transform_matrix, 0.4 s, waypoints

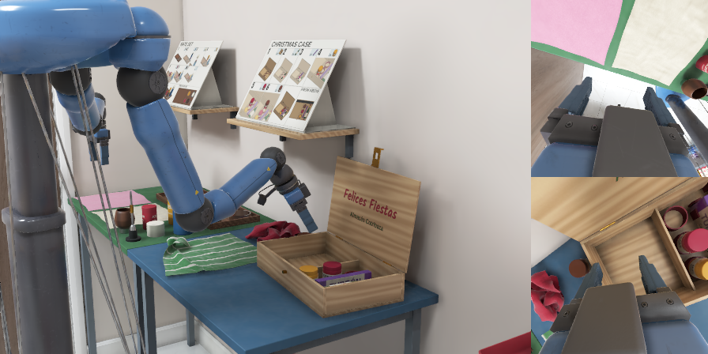R 616 -181 133, 43 -23 -87, -51 -86 -3, 67. L 383 779 214, 0 0 -100, 0 -100 0, 94. Base. Camera -575 -1505 662, 60 77 -21, 79 -62 -1
right matrix: 0.743 -0.511 0.431 0.616 -0.460 -0.859 -0.225 -0.181 0.486 -0.031 -0.874 0.133; gripper: 0.067
left matrix: 1.000 0.002 -0.001 0.383 0.002 -1.000 -0.001 0.779 -0.001 0.001 -1.000 0.214; gripper: 0.094
base: 0.000 0.000 0.000

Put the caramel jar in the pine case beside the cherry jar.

right matrix: 0.627 -0.687 0.366 0.667 -0.597 -0.726 -0.341 -0.071 0.501 -0.005 -0.866 0.110
left matrix: 1.000 0.002 -0.001 0.384 0.002 -1.000 -0.001 0.779 -0.001 0.001 -1.000 0.214
